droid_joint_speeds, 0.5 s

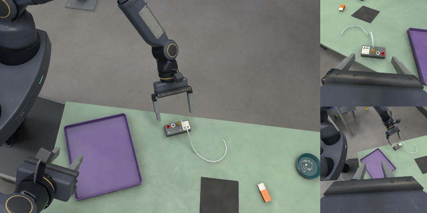R joints 18 16 6 88 23 83 73, 444 -215 331, -1 71 -70, 100 1 0, 46. L joints 7 61 -1 76 56 31 65, 657 94 53, 41 -64 -65, -84 -54 0, 110. Torso joints 534. Camera 650 -353 1050, -5 41 -91, 96 28 8

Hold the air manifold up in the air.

[0.00, 0.00, 0.00, 0.00, 0.00, 0.00, 0.00, 0.58, -0.04, 0.23, 0.01, -0.23, -0.01, 0.00, 0.01, 0.06, 0.000]
